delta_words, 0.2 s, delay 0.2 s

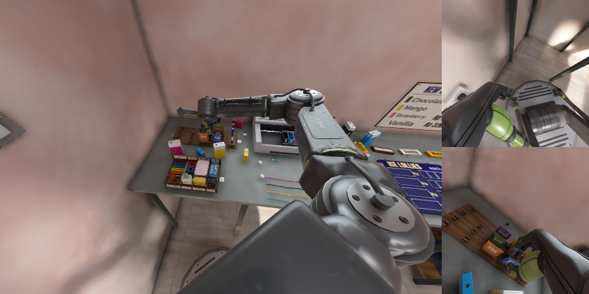R -54 479 546, 0 100 3, 7 -3 100, 13, tips 15 33 124, 24 61 125, 6 61 125, -10 40 66, -22 39 59. L -205 785 -105, 67 74 -4, 53 -52 -67, 96, tips 15 12 123, 21 -106 124, 4 -106 125, -13 -107 122, -28 -104 102. Base. Head -33 48. Camera 1416, 0 74 67, 100 0 0

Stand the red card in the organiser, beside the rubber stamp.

R right 39 down 2 away 53 tipaway 1 cw 3 tipleft 1 open 1t500500500i500500500m500500500r500500500l500500500 L right 0 tipaway 0 B500500500
